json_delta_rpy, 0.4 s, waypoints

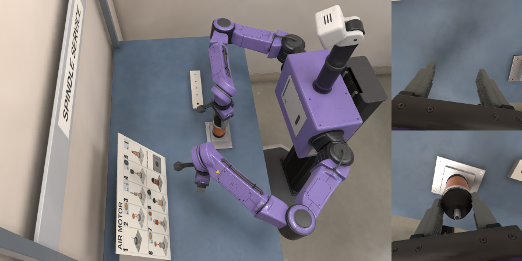R 397 -51 143, 0 0 -100, 35 -94 0, 50. L 518 207 182, 0 0 -100, -34 -94 0, 72. Base. Camera 622 618 1354, -8 -46 -88, -98 18 0

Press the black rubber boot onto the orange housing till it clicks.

{"right": {"position": {"x": 0.1, "y": 0.1, "z": -0.1}, "rotation": {"roll": -0.3, "pitch": -0.4, "yaw": 0.2}, "grip": 0.77}, "left": {"position": {"x": -0.6, "y": -0.2, "z": 0.2}}, "base": {"forward": 0.3, "left": 0.0, "turn_left": 0.0}}
